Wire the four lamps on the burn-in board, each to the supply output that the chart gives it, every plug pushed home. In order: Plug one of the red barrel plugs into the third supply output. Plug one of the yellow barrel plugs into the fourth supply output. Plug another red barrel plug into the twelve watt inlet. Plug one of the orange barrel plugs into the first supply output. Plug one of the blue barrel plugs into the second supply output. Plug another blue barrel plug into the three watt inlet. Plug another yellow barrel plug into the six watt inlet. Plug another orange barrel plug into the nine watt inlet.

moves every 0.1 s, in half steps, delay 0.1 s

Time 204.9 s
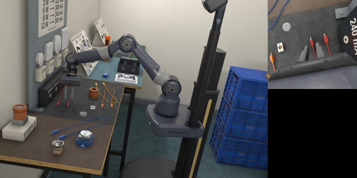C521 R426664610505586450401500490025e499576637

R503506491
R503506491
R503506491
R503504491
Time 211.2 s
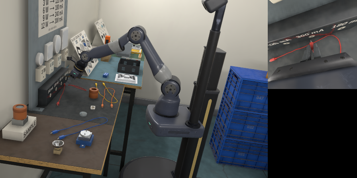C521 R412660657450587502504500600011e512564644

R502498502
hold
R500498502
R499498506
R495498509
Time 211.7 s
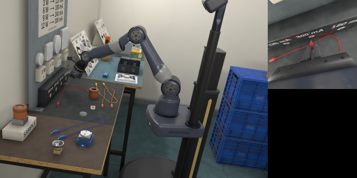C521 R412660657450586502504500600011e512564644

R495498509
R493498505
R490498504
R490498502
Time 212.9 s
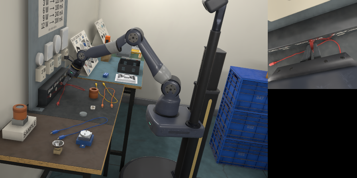C521 R407660659451587502504500600011e508568645

R498500500500500500500
R498498500501500504500
hold
hold
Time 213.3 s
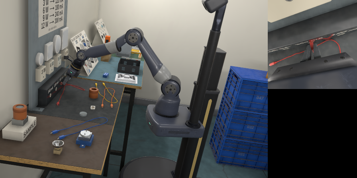C521 R407660659451587502504500600011e508567645

hold
hold
R500498500500500500500
hold
hold
hold
R502498500
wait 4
R502498500500500500510
R502498500500500500507
hold
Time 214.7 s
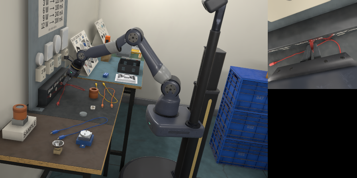C521 R407660659452587502504500600017e508567645

hold
R508490501500500502508
R523474502501502504500
R542460507501508504500
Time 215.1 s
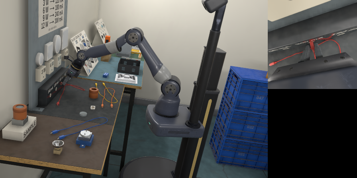C521 R408659659451587502505500600026e511565645

R562454518500520502500
R567462528500530500500
R558476533498534500500
R548488535500536500500
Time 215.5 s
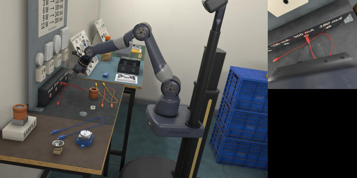C521 R421650663450586511521500598026e522556644

R542496536500536500500
R540500536500536500500
R538502536500538500500
R538502536500538500500
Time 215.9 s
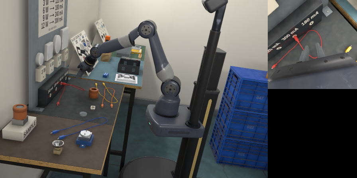C521 R429650671455586523547501588026e526553643

R540500536500536500500
R540500536500536500500
R540502534500538500500
R538502534500538500500
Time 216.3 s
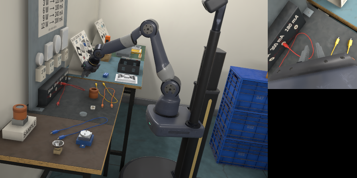C521 R437650678462586533567501575026e528552644

R540504536500538500500
R540506536500536500500
R540510536502536500500
R541518538502536500500
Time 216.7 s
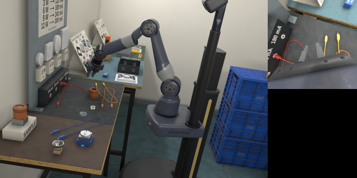C521 R446652687474586543586501550026e528552645

R539530538500536500500
R532542537500532500500
R521550529500522500500
R511544518500512500500
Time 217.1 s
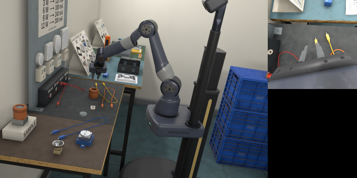C521 R453658694484586548596501529026e526554648

R506522509
hold
hold
hold
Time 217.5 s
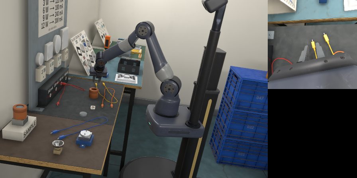C521 R454664697487586549597501524026e522557649

R500502500
R500506502500502500500
R501508504
R503510506500504500500
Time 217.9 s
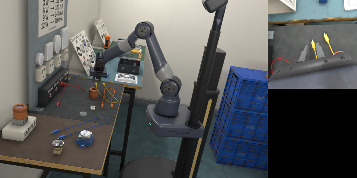C521 R454665697487586549597501523026e521557650

R503510506
R503510504500502500500
R500508502
R500510500
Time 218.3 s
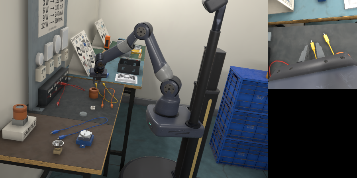C521 R454667698488586549598501522026e520558651

R500510500
R502510500
R502510500
R502512500
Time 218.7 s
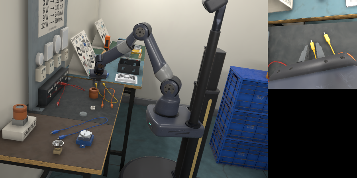C521 R454670698488586549598501522026e519559651

R500512500
R502498500
hold
hold
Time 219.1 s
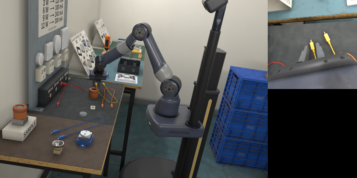C521 R454670698488586549598501522026e518560651

R500500500
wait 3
R500498500
hold
hold
R502498502500500500474
hold
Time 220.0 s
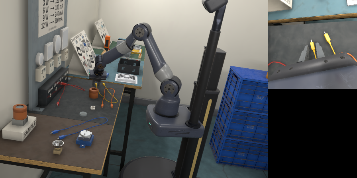C521 R454670698488586549598501522024e518560651

hold
hold
hold
hold
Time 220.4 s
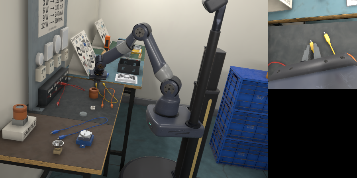C521 R454670698488586549598501522011e518560651

R502494498
R501474496500498500500
R499450492500494500500
R490434485500482500500
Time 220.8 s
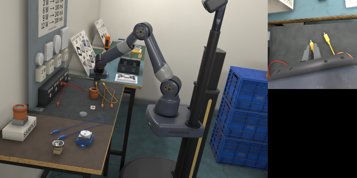C521 R454664697487586549597501524011e522557650

R481434481500472500500
R475448482500466500500
R473464482500462500500
R473478484500462500500
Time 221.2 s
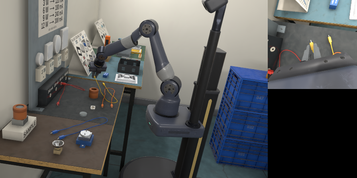C521 R449653693476586545589501546011e528553647

R471484484500462502500
R471490486500462502500
R473492486500462500500
R473496486500462500500
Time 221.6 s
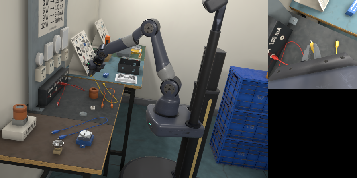C521 R443651690464586536572501569011e530552648

R471498484500462500500
R471500484500464500500
R471500484500462500500
R471502484500462500500
